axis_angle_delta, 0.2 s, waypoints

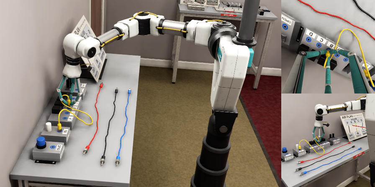R 684 -105 75, 11 1 -99, -6 100 0, 10, tips 0 -12 198, 9 5 198, -10 6 199. Base. Camera 284 1252 894, 5 -88 -47, -99 -9 7

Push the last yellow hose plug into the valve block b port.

position: 0.0 0.0 -0.2; gripper: 1.6; thumb: 0.0 2.0 -0.8; index: -2.4 -1.4 -1.1; middle: 2.6 -1.5 -1.2
base: 0.0 0.0 0.0
